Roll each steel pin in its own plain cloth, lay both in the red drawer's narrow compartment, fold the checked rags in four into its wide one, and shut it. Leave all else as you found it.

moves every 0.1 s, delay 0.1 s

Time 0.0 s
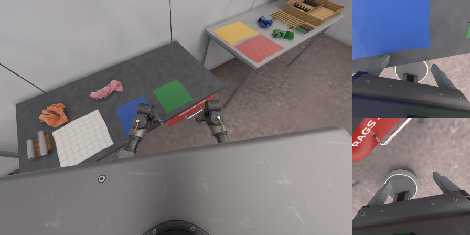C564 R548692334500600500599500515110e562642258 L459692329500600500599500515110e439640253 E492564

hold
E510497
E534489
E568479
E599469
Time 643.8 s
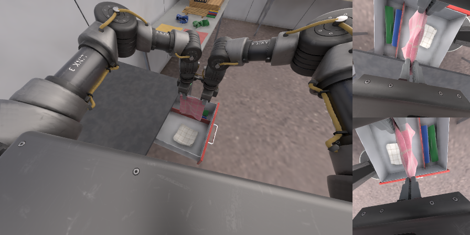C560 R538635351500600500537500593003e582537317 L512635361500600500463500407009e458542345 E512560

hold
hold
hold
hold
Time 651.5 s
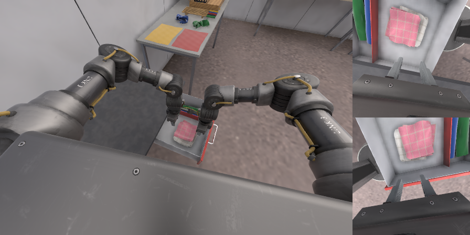C560 R538663323500600501538499592045e592568313 L495663340500600500462500408045e442565346 E512560

R508489499e508487500 L496489505
Re499497501
R500500501
hold
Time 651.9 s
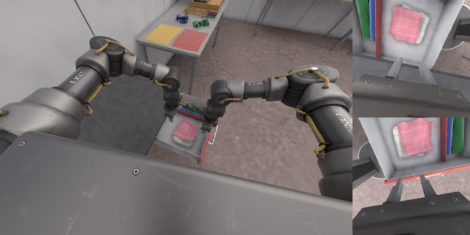C560 R540660323500600501538499592045e594564313 L494660342500600500462500408045e440563346 E512560

hold
hold
hold
R500504500e500505500 L500504500e501501500
R500511500e500511500 L500511500e501508500
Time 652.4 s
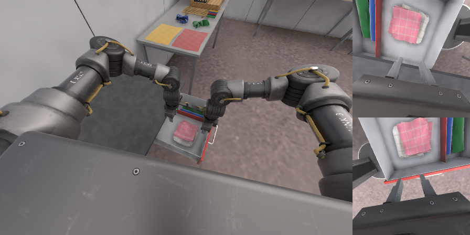C560 R540660323500600501538499592045e594565314 L494660342500600500462500408045e441563346 E512560

R500519500e500519500 L500518500e500517500
R500525500e500525500 L500525500e499524500
R500530500e500529499 L500530500e500528499
R500527500e500526499 L500527500e500526499
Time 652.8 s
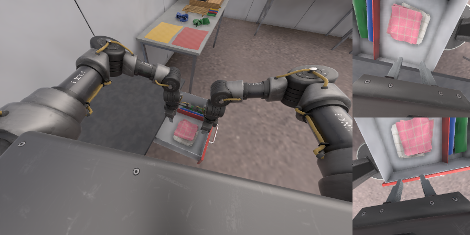C560 R540661323500600501538500592045e594567313 L494661342500600500462500408045e441564346 E512560

R500522500e500521500 L500521500e500521500
R500520500e500521500 L500520500e500520500
R500520499e500521500 L500521500e500521500
R500520499e500521500 L500521500e500521500
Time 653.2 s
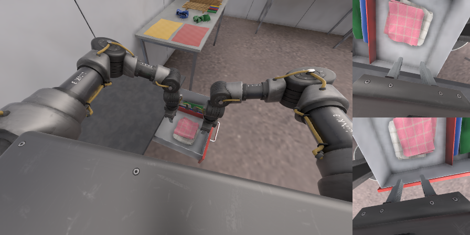C560 R540662323500600501538500592045e594568313 L494662342500600500462500408045e441565346 E512560

R500521500e500521500 L500521500e500521500
R500520500e500520500 L500520500e499520500
R500518500e500518500 L500518500e499518500
R500517500e500517500 L500516500e499517500
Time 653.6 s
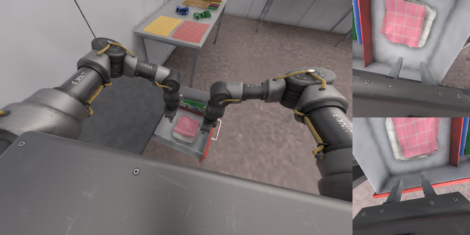C560 R540662323500600501538500592045e594567313 L494662342500600500462500408045e441565346 E512560

R500515500e501516500 L500514500e499515501
R500509500e501511501 L500509500e499511501
hold
hold
